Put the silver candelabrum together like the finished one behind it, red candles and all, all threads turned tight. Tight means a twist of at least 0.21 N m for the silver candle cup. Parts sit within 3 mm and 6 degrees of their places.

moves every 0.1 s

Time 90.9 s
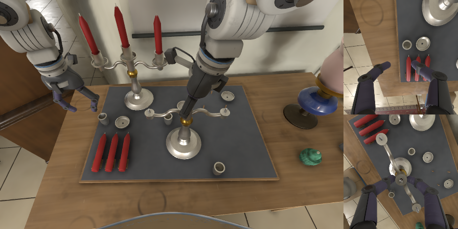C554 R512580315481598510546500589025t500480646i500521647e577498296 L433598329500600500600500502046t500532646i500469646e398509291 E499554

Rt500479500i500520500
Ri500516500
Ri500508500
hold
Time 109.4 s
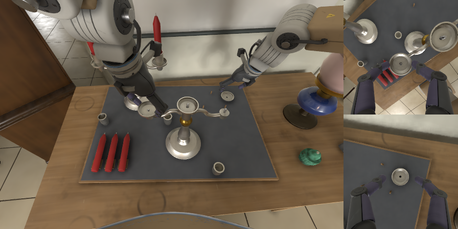C554 R561614368492593537598500521065t500459646i500540647e597526302 L486580315511598517584500445047t500532646i500468646e427495293 E499554

L499504498
L499502499501500500500
hold
hold
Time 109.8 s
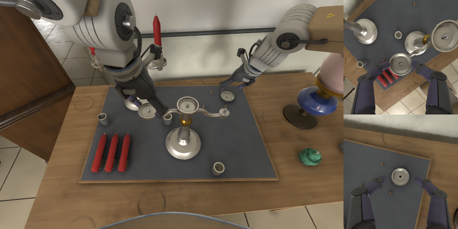C554 R561614368492593537598500521065t500459646i500540647e597526302 L486581315511598518584500445047t500532646i500468646e427496293 E499554

hold
R499507499
R499515499
R499519499
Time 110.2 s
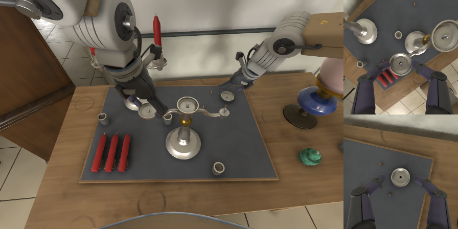C554 R560619368492593537598501521065t500459646i500540647e597528303 L486581315511598518584500445047t500532646i500468646e427496293 E499554

R500520499
R499515499
R499509499500500499500
R499504499
